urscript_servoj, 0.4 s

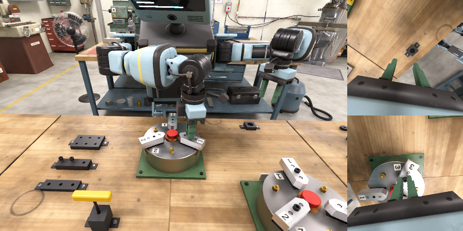R joints 128 2 -91 63 98 -94 145, 573 21 125, 0 0 -100, 99 10 0, 12. L joints 134 71 -84 120 -76 104 -13, 410 345 171, 0 0 -100, -90 -44 0, 44. Torso joints 377. Base. Camera 1016 -58 480, -84 5 -54, 5 100 2
servoj([2.2388, 0.0344, -1.5856, 1.1021, 1.7127, -1.6321, 2.5369]) # right
rq_move(227) # right
servoj([2.3326, 1.2386, -1.4665, 2.0946, -1.3252, 1.8223, -0.2216]) # left
rq_move(154) # left
set_torso([0.377])
set_base([0.000, 0.000, 0.0000])

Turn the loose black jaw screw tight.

servoj([2.2455, 0.0358, -1.6005, 1.1057, 1.7279, -1.6195, 2.7119]) # right
rq_move(193) # right
servoj([2.3317, 1.2387, -1.4671, 2.0949, -1.3259, 1.8214, -0.2215]) # left
